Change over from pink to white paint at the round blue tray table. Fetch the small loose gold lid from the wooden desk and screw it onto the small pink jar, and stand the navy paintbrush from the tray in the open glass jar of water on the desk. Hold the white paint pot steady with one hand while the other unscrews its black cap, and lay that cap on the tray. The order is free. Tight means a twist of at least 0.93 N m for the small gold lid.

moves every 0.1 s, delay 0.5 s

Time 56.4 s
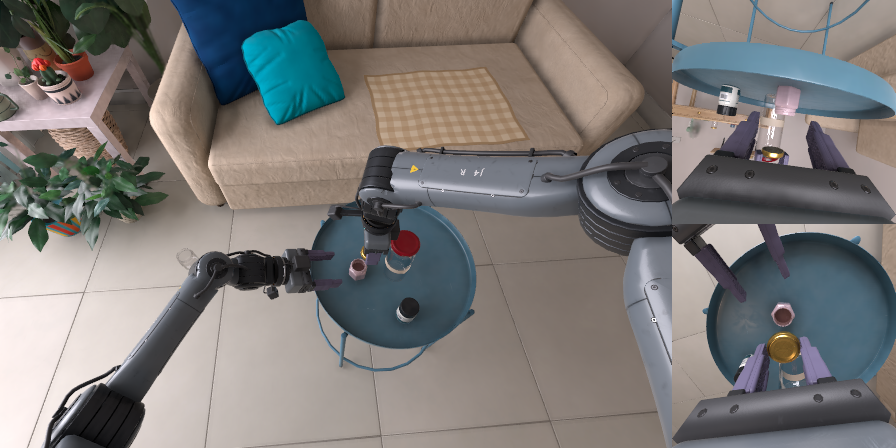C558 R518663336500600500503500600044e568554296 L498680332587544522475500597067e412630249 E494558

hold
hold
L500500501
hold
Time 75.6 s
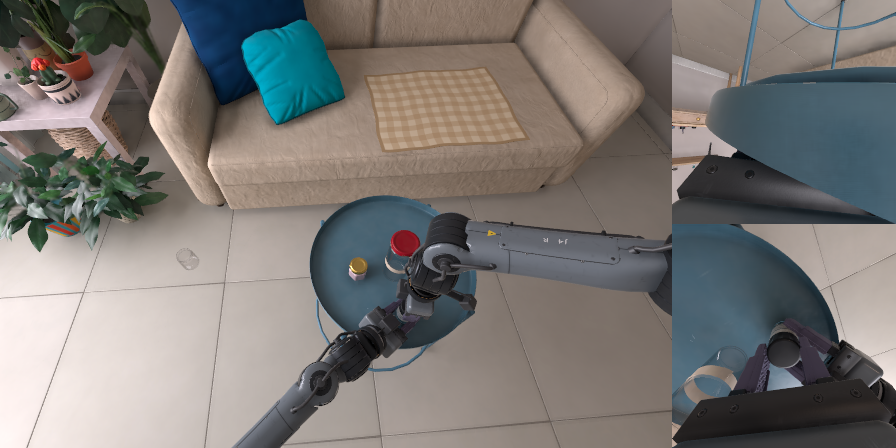C558 R540680308500600500490500400042e602577286 L542690309570542557437500577044e439649217 E494558

R500500500500451500500
R500500499500451500500
R500500499500451500500e494487504
R500500500500451500500
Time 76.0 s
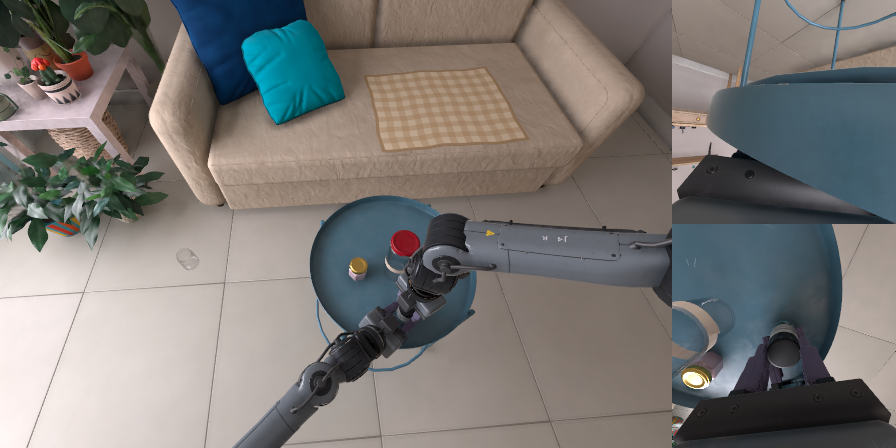C558 R540680308500600500561500421042e601575287 L542690309570542557437500577044e439649217 E494558

R500500500500451500500
R500500499500451500500
R500500500500450500500
R500500500500451500500e499500501
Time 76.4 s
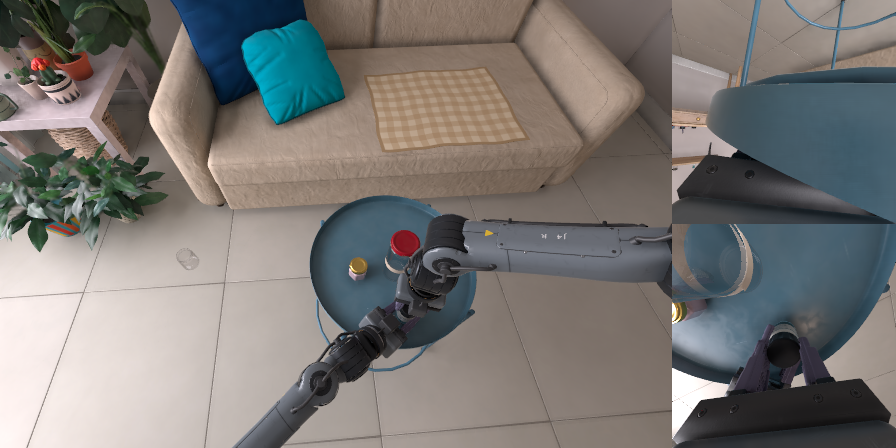C558 R540680308500600500599500485042e600572288 L542690309570542557437500577044e439649217 E494558

R500500500500451500500e501504500
R500500499500451500500
R501500500500451500500e501502499 Le500499500
R501500500500451500500
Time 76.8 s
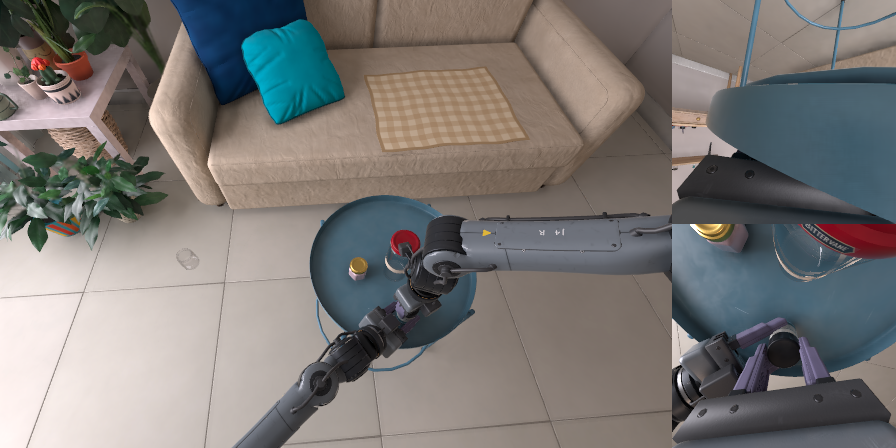C558 R540679308500600500582500557042e597567289 L542689309570542557437500577044e438649217 E494558

R501500500500451500500e499500501
R500500500500451499500e499501500 Le500499499
R500500500500451499500
R500500500500453500500
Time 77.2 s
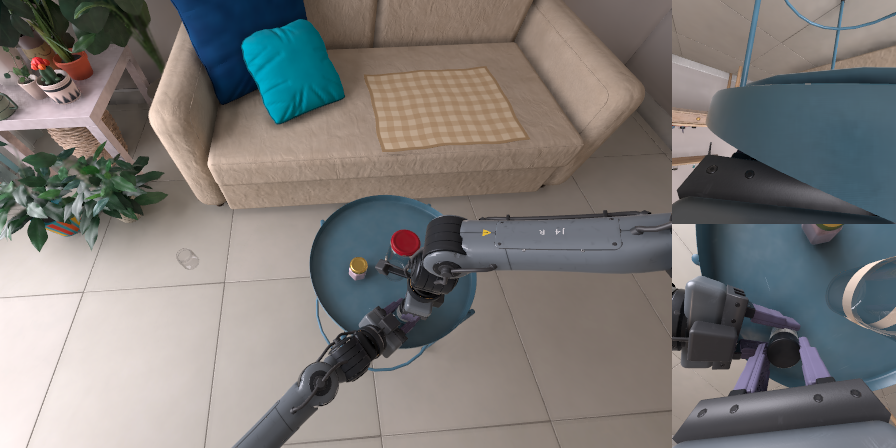C558 R540679308500600500521500598042e597566289 L542689309570542557437500577044e438649217 E494558

R501500500500464500500
R500500500500476500500
R500500500500480500500e495492502
R500500500500481499500e490486504
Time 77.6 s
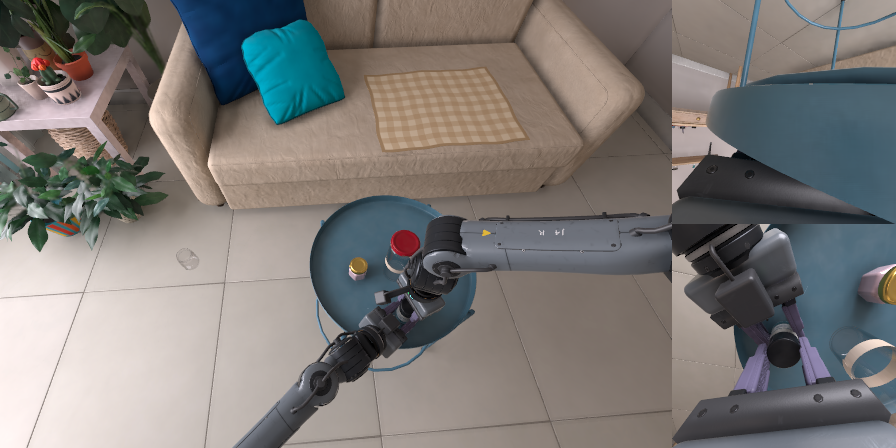C558 R540679308500600500448500585042e597567289 L542690309570542558437500577044e439649217 E494558

R499500499500482500500e476471507
R500499499500488500500e475468506
R500496500
R501495500
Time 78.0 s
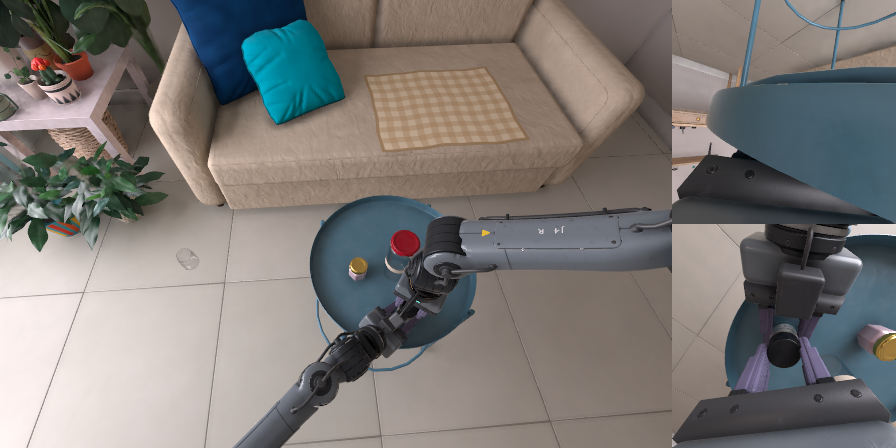C558 R540679308500600500413500550042e596564290 L542690309570542557437500577044e439649217 E494558

hold
hold
hold
R499501500
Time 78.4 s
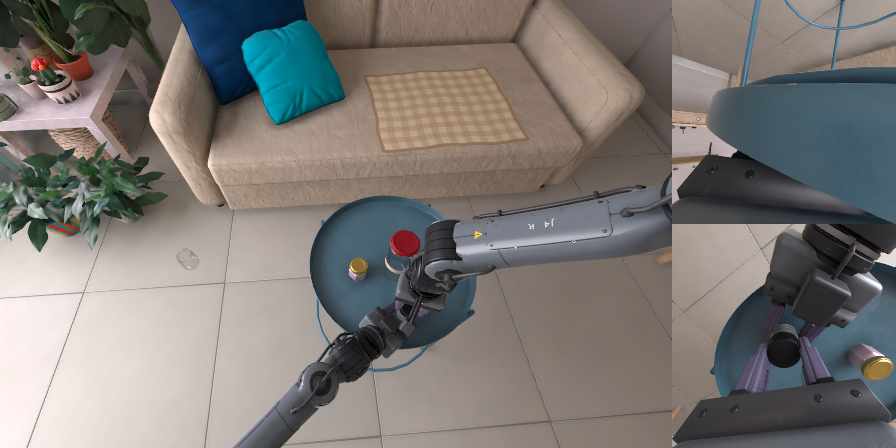C558 R540679308500600500404500530042e588554292 L542689309570542557437499577044e439649217 E494558

R499504500500499500512
hold
R501501500
hold
